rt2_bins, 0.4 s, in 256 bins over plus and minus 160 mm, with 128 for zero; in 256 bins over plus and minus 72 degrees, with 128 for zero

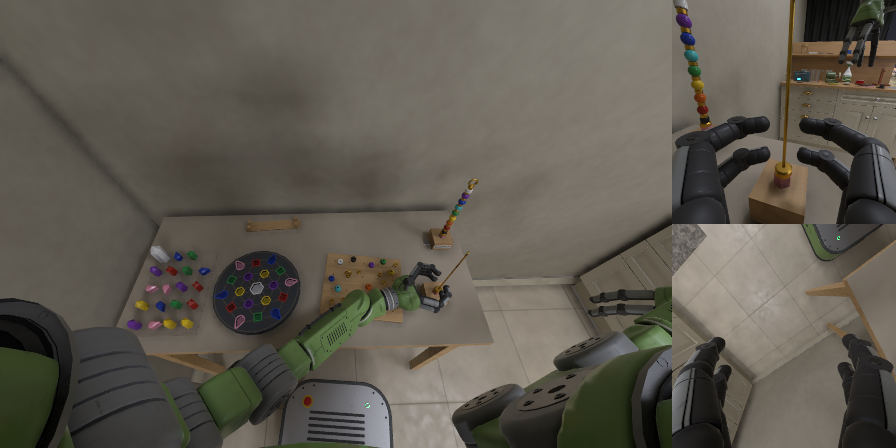R 300 -634 219, 0 0 -100, 51 86 0, 126, tips 18 -74 147, 18 74 147, -18 74 147, -18 -74 147. L 425 -281 109, 34 -94 1, -94 -34 2, 28, tips 18 22 130, 18 -22 131, -18 -22 131, -18 22 131. Base. Camera 105 1 813, 58 4 -81, 6 -100 0

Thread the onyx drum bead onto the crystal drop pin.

0 128 128 128 128 128 128 0 128 128 128 128 128 128 128 128 128 128 128 128 129 171 131 133 132 135 210 128 125 127 128 132 127 128 132 127 128 124 127 128 128 128
